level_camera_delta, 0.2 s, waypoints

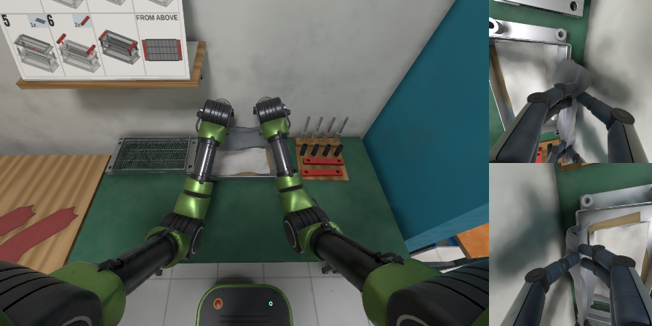R 78 636 625, 1 96 29, 0 29 -96, 0, tips 0 5 142, 12 20 146, -12 21 146. L -78 627 604, 0 96 29, 0 -29 96, 0, tips 0 16 143, 12 4 144, -12 -2 142. Base. Head 0 55. Camera 1573, 0 82 57, 100 0 0

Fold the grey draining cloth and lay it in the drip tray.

R500507496499500500500t500515491i500484494m500487495 L500506493499500500500t500484493i500513494m500506497 B500501500
